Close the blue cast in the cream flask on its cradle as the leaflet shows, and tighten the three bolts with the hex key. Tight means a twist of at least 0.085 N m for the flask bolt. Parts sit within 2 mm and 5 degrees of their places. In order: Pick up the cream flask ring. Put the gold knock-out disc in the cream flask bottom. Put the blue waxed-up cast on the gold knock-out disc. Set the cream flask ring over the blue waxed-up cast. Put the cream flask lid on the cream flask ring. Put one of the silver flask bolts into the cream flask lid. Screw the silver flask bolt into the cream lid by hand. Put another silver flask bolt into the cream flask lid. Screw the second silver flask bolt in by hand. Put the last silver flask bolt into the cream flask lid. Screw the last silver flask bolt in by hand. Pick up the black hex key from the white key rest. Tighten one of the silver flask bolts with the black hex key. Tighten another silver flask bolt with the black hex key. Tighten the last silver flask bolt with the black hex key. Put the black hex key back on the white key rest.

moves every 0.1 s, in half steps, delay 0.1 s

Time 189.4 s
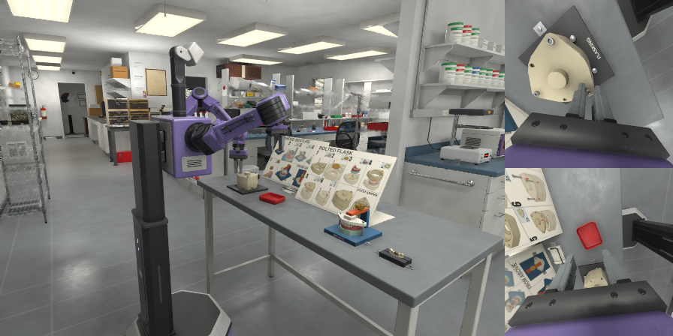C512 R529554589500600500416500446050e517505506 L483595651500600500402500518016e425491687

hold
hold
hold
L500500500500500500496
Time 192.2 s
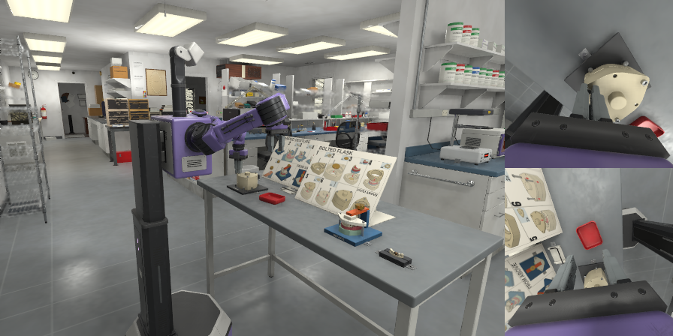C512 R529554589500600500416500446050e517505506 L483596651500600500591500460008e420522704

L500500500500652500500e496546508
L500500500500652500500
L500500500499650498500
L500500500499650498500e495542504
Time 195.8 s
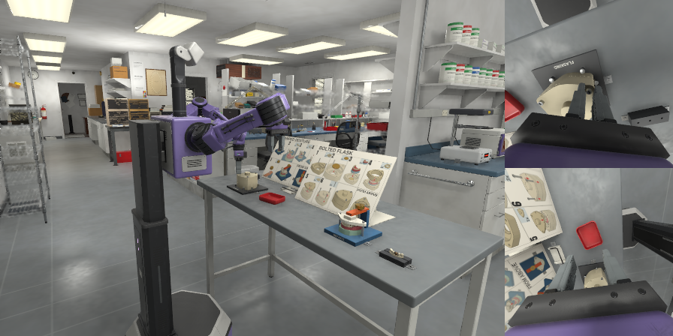C512 R529554589500600500416500446050e517505506 L483596651500600500479500598016e423505697

L500498500500350500500
L500500500500350500500e509448458
L500500500500356500500
L498500501500396500500
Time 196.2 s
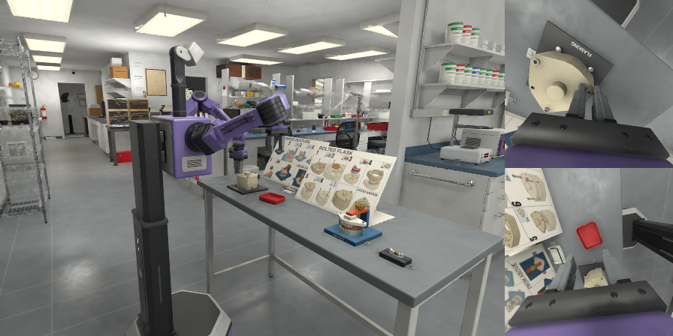C512 R529554589500600500416500446050e517505506 L483596651500600500413500549016e424496691

L501498502500442500500
hold
hold
L498500501
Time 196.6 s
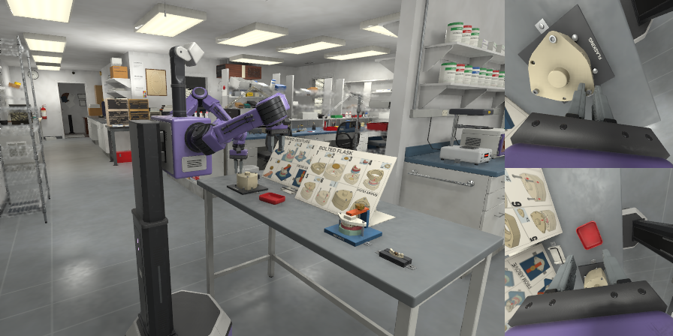C512 R529554589500600500416500446050e517505506 L483596651500600500401500515016e425491686

hold
L499500498500500500496
hold
L500500500500500500497
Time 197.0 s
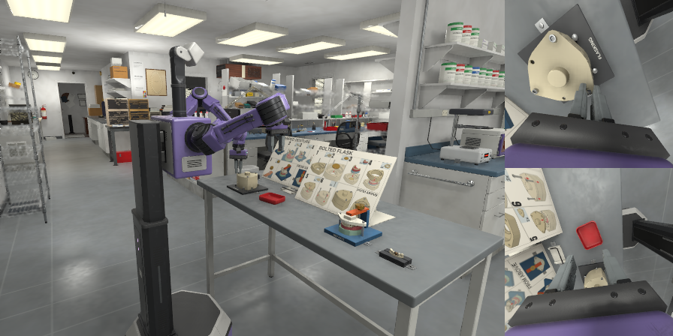C512 R529554589500600500416500446050e517505506 L483596651500600500401500515012e425491686

hold
L500500500500500500497
hold
L500500500500526500500e496514515
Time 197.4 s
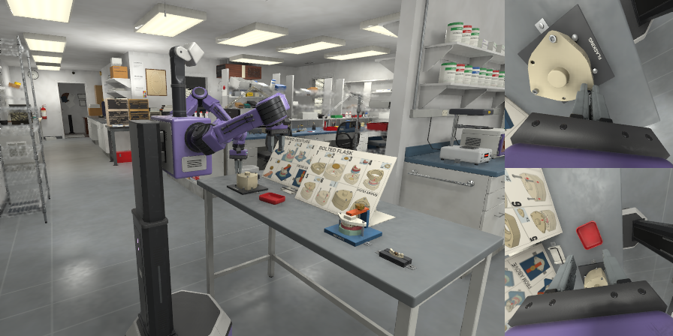C512 R529554589500600500416500446050e517505506 L483596651500600500401500515008e425491686

L500500500500572500500
L500500500500614500500e491546544
L500500500500638500500
L500500500500648500500e489558546
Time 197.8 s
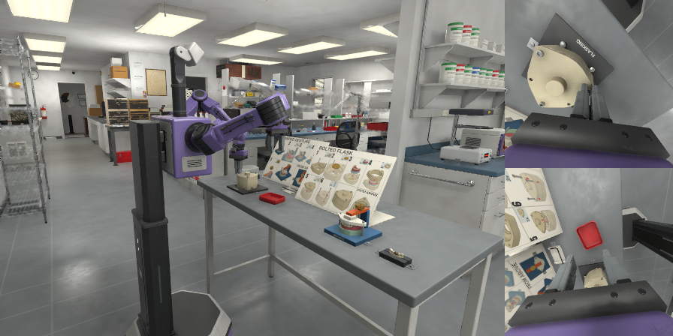C512 R529554589500600500416500446050e517505506 L483596651500600500415500553008e424494690

L500500500500650500500
L500500500498652501500e489558538
L500500500498652501500
L500500500500652500500e492554529
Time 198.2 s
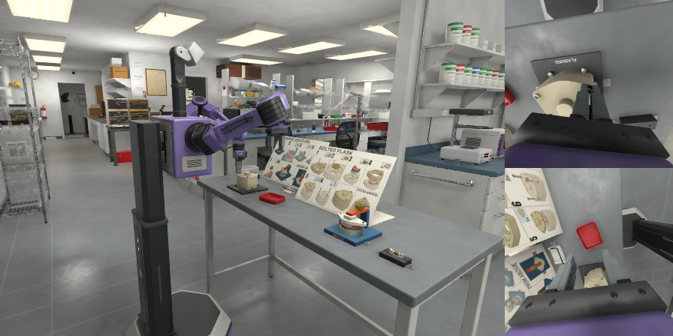C512 R529554589500600500416500446050e517505506 L482596651500600500484500599008e423503696

L500500500499652498500
L500500500499650498500e493552523
L500500500500650500500
L500500500500650500500e495544516
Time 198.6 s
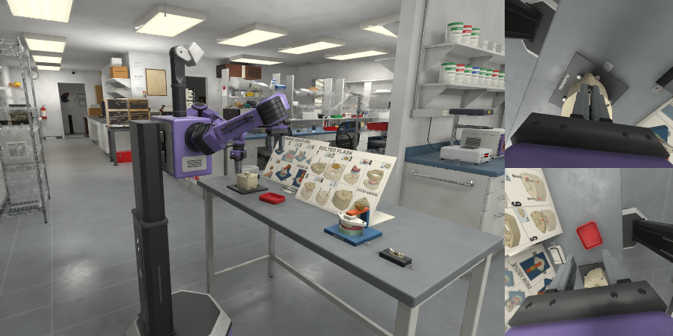C512 R529554589500600500416500446050e517505506 L483596651500600500564500577008e421512701

L500500500500652500500
L500500500500652500500e494546515
L500500500500652500500
L500500500500652500500e494546512
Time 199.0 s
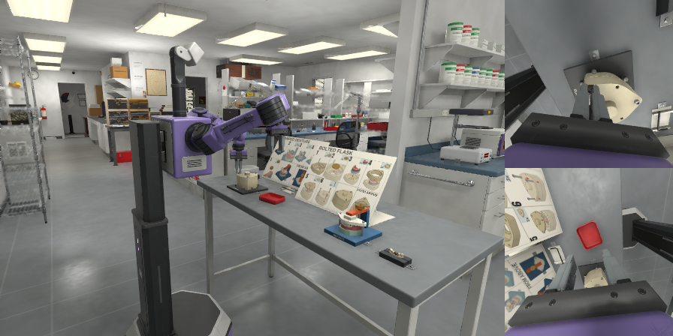C512 R529554589500600500416500446050e517505506 L483596651500600500600500501008e421518703

L500500500500652500500
L500500500499652498500e493542508
L500500500499652498500
L500500500500652500500e495540506
